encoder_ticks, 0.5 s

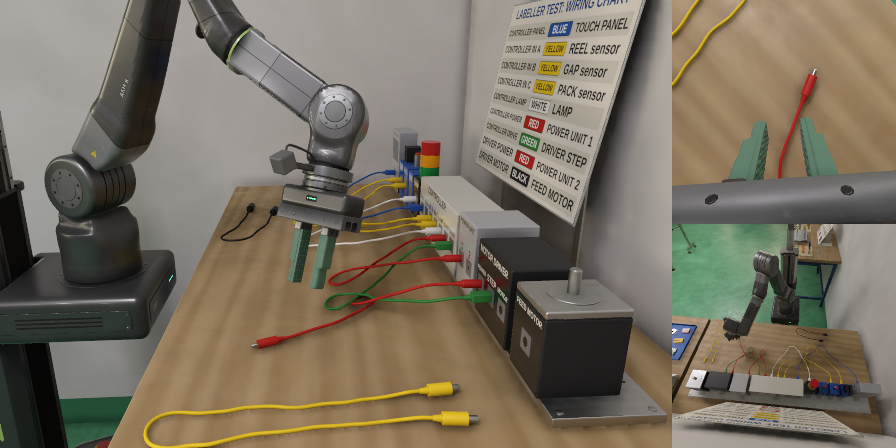R joints 25 39 84 -21 64 116, 458 -334 948, -22 -26 -94, -76 65 0, 28. Torso joints 432. Base. Camera 455 -1025 1242, 6 95 -30, 100 -7 -1
2333,2495,3000,1807,2778,3368,28,432,0,0,2048

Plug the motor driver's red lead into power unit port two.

2371,2538,2996,1858,2813,3609,28,432,0,0,2048
